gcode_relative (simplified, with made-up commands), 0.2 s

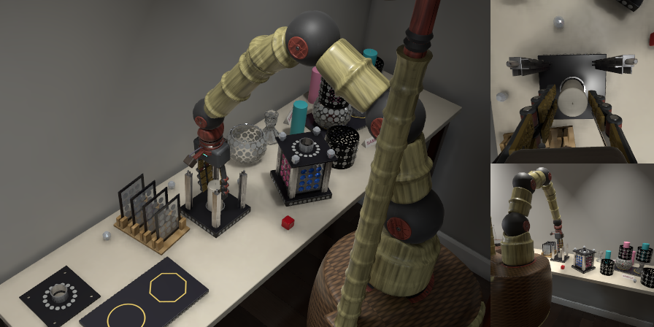R 573 172 859, 3 -10 -99, -95 -32 0, 54. Base. Camera -546 820 2056, 63 -42 -65, -52 -85 5

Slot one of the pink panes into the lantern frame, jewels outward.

G91 G1 X0.1 Y0.6 Z6.5
